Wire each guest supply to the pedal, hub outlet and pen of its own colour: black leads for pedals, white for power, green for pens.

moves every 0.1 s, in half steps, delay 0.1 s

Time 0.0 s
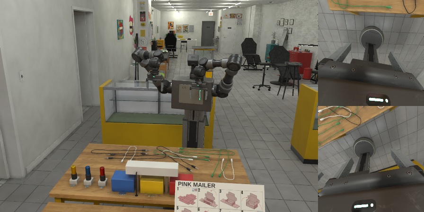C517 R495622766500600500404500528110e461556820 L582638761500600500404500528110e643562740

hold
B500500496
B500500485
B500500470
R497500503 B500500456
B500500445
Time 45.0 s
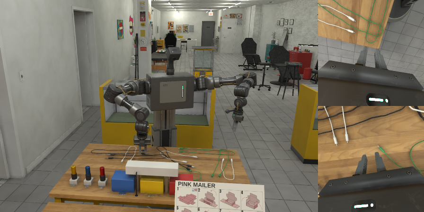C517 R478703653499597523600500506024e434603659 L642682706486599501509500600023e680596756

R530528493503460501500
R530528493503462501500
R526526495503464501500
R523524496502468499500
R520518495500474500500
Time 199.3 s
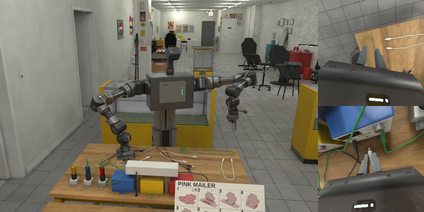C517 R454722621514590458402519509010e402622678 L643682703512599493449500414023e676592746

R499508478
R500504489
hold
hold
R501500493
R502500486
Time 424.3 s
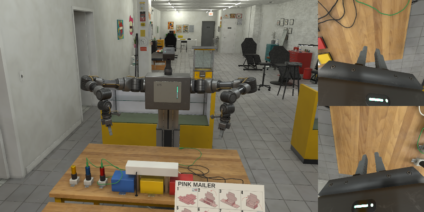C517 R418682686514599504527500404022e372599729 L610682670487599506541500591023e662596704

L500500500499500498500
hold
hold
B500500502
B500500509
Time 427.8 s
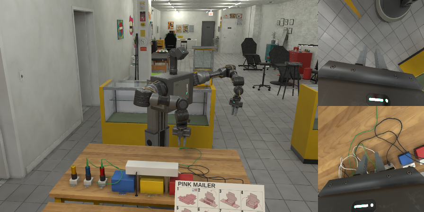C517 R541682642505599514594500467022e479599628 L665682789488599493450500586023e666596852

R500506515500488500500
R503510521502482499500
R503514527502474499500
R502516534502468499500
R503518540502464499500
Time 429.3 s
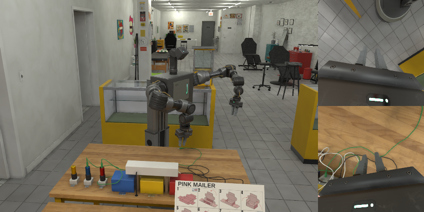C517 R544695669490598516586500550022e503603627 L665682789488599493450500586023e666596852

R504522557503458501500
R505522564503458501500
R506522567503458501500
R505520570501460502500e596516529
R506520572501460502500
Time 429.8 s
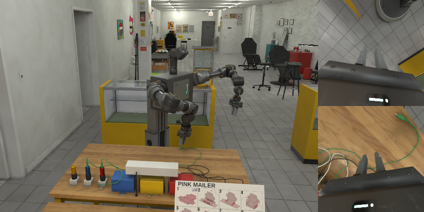C517 R545701684483598513562500578022e521608630 L665682789488599493450500586023e666596852

R504522573502458504500
R506522572503458503500
R507522574503458501500e601524562
R506520572501458502500e607510577
R504520573501458502500e605506586
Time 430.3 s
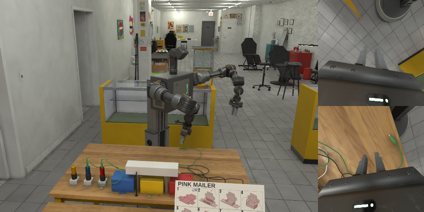C517 R546707702478597507530500595022e547614642 L665682789488599493450500586023e666596852

R506520572501460502500e593516589
R506520567501462502500e576530586
R505518559501466502500e562530579
R504514549501472502500
R503512540501476502500
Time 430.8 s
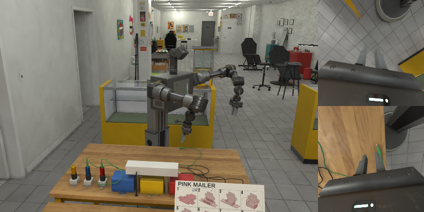C517 R548712720474597499495500600022e572620667 L665682789488599493450500586023e666596852

R503508527500484500500
R502506519500490500500
R500504509500494500500
hold
hold
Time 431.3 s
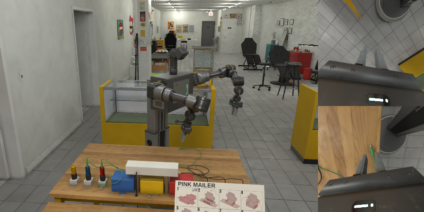C517 R549713725474597496486500599022e575622673 L665682789488599493450500586023e666596852

hold
R500506500499500503500
R500516500499498507500
R498530501498496514500
R498540501497494519500
R499546503497494519500
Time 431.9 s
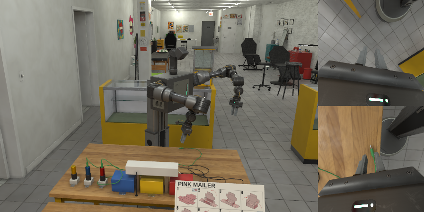C517 R548718725468595495484500599022e576627675 L665682789488599493450500586023e666596852

R498548501496494515500
R498542501498496510500
R500532500498498505500
R500520500
R500512500
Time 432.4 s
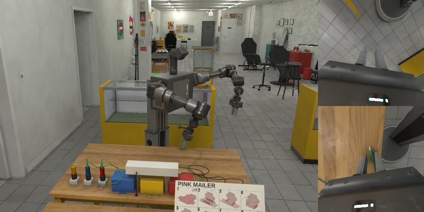C517 R548727725459591492481500598022e576634678 L665682789488599493450500586023e666596852

R500506500
R500502500
hold
R500500500500500500478
hold
hold
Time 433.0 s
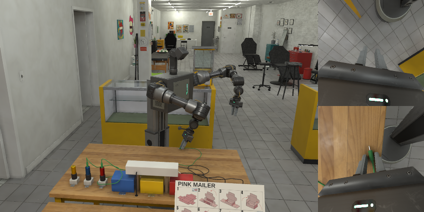C517 R549729725459591492481500598022e576635679 L665682789488599493450500586023e666596852

hold
hold
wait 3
R500492500
R500482500
R499466498
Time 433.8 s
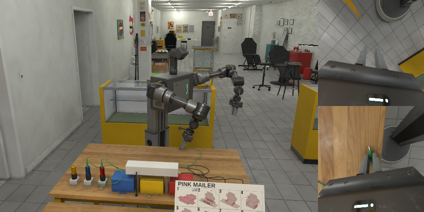C517 R549728725459591492481500598011e576634679 L665682789488599493450500586023e666596852

R499452498
R499432498e512434497
R500418500e517404503
R498414501e512400503
R498424501
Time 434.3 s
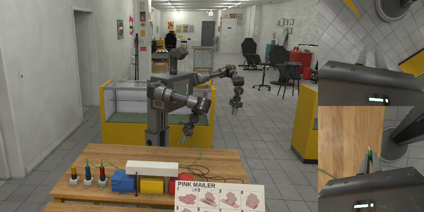C517 R549712725459591492481501598011e579617678 L665682789488599493450500586023e666596852

R498442501
R499462498
R499482498
hold
hold
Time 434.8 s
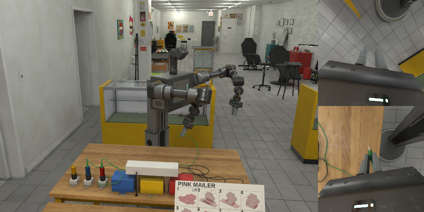C517 R548702725459591492481500598010e579609678 L665682789488599493450500586023e666596852

hold
B500500499
B500500493
B500500485
B500500476
B500500469
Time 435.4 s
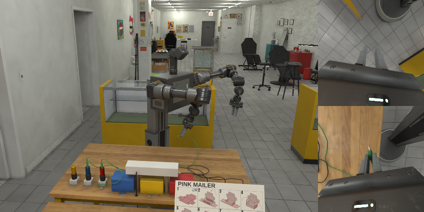C517 R547702724458591493484500599010e575609676 L665682786488599493452500588023e669596846

L498498496 B500500462
R497500499 L498500496 B500500455
B500500448
L499500498 B500500442
B500500437
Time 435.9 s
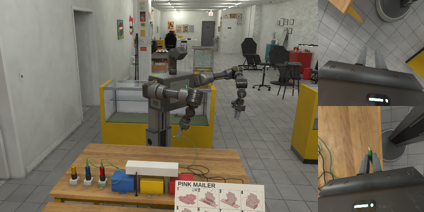C517 R537702721458591500500500600010e555609668 L664682762487599496467500594023e678596819

L499498498 B500500432
B500500427
B500500424
B500500421
L497500499 B500500419
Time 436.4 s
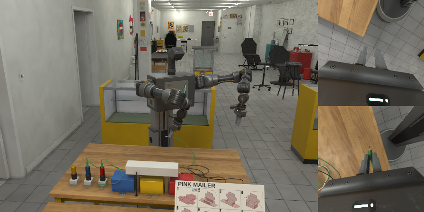C517 R520702719459591511527500596010e522609663 L653682725486599499493500600023e682596775

B500500417
B500500416
B500500417
R498500501 B500500416
B500500419
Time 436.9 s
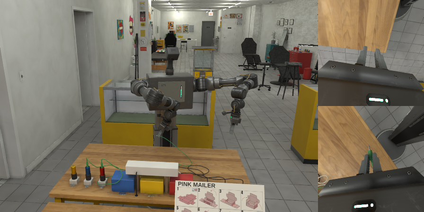C517 R502702722464591522553500585010e493609667 L631682690487599503522500598023e675596735

B500500421
B500500423
B500500428
B500500432
L501498502 B500500437
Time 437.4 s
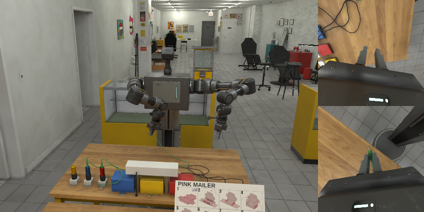C517 R486702731472591531575500566010e460609681 L600682663488599507549500587023e655596693

B500500443
B500500449
B500500456
L503500501 B500500461
B500500469
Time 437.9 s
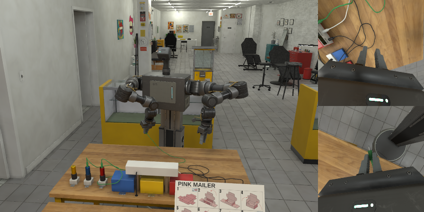C517 R475702740480591537588500548010e438609698 L572682649490599509567500574023e630596665

B500500478
R502498499 L503500501 B500500485
hold
L503500501
hold
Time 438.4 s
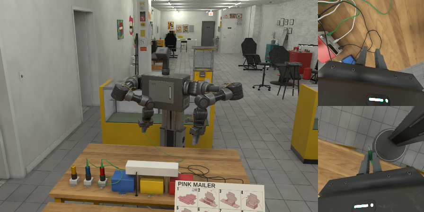C517 R473702743482591538591500542010e434609703 L563682646491599510572500570023e624596660

hold
hold
hold
R493498490497502499500
R487496475495504498500
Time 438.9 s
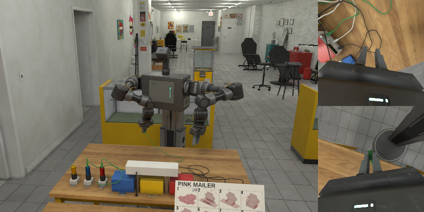C517 R473702743482591538591500542010e435609703 L564682646491599510572500570023e625596660

R472492453489506494500
R460490435483508492500
R449488416479512492500
R442486406476514491500
R440484397474516492500
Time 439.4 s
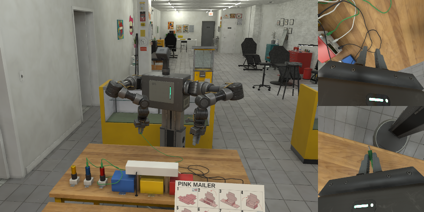C517 R464699728489596528594500535010e417601709 L564682646491599510572500570023e625596660

R440484396474516492500e421466544
R440484396473514493500e434470543
R438482396473514493500e438478543
R437482395473516493500e446484542
R438482396473516495500
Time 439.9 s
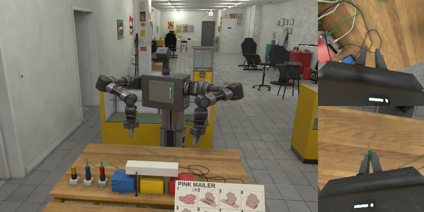C517 R448695702498600506597500523010e400595720 L564682646491599510572500570023e625596660

R437482395472514495500
R437480395472514495500
R438482396472516497500
R436482397472516497500
R434484398471516498500
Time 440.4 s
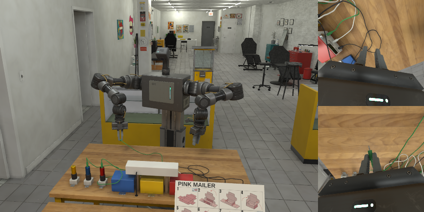C517 R434691679501599486599500511010e393595726 L564682646491599510572500570023e625596660

R428484399469518499500e478510519
R424486400465518500500e480510518
R421486404463520501500
R418488407463520501500
R417486408463520501500
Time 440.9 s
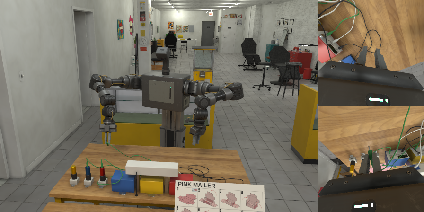C517 R413687651497590457600501494010e387600731 L564682646491599510572500570023e625596660

R416486406462520504500
R417486408461520507500
R416486411461520507500
R416486411462520508500e510538484
R422490415464520508500
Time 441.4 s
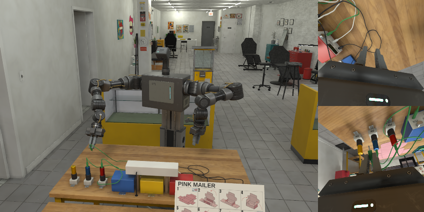C517 R393683631485574435598500479010e386607731 L564682646491599510572500570023e625596660

R428496418465520509500
R440510431467518510500
R455524444472516511500
R474536461475514509500
R488540473481512506500
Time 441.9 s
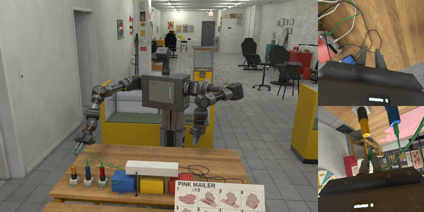C517 R374684612467551420592500462010e395623724 L564682646491599510572500570023e625596660

R497534484486508504500
R500522491491504504500
R503510497
hold
R502500499
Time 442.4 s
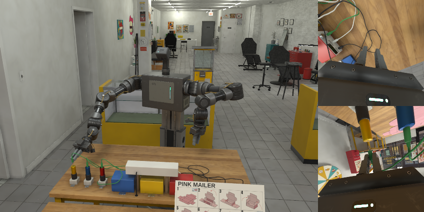C517 R373690608461542418590500457010e399630722 L564682646491599510572500570023e625596660

hold
hold
R502508499
R502516499
R503518501
R501514502
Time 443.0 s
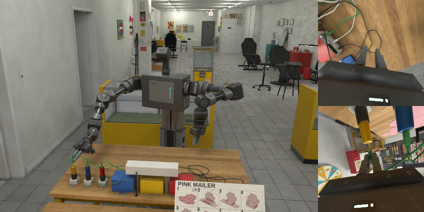C517 R373692608461542418590500457010e400632721 L564682646491599510572500570023e625596660

R500512500
R500510500
R500512500
R502512499
hold
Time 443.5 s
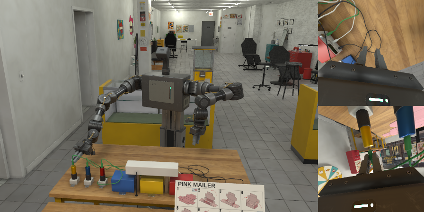C517 R373694608461541418590500457010e401634721 L564682646491599510572500570023e625596660

hold
R502516499
R503524501
R503530501
R503530501
